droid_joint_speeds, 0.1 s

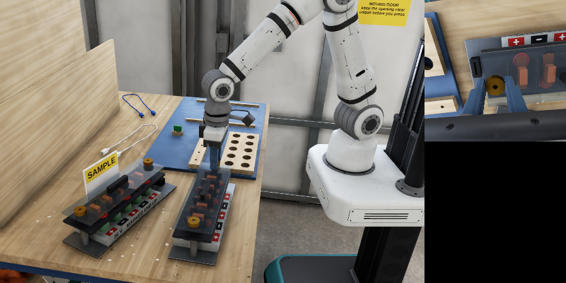R joints -18 19 114 0 47 32, 502 140 112, 0 0 -100, 24 97 0, 27. Torso joints 441. Camera 550 1066 667, -4 -88 -47, -100 3 2

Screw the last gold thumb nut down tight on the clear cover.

[0.00, 0.00, 0.00, 0.00, 0.00, 2.14, 1.00, 0.000]
